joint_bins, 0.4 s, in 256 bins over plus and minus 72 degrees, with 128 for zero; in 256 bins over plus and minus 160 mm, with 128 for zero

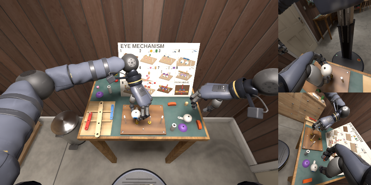R joints 57 84 -64 130 95 -51 -20, 389 -249 1034, 0 0 -100, 49 87 0, 24, tips 15 27 124, 23 66 126, 7 66 125, -10 40 66, -22 39 60. L joints 74 19 -87 87 115 -86 -66, 393 12 974, -18 19 -96, 71 70 0, 36, tips 14 -21 124, 24 -73 125, 6 -71 126, -10 -43 56, -22 -42 51. Torso joints 767. Base. Head 0 52. Camera 125 0 1471, 61 0 -79, 0 -100 0

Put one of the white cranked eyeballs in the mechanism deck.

128 128 128 128 128 128 128 63 128 128 128 128 128 128 128 128 128 128 128 128 128 128 128 127 129 128 128 127 131 131 58 128 128 128 128 128 128 128 128 128 128 128 128 128 128 128 128 128 128 128 128 128
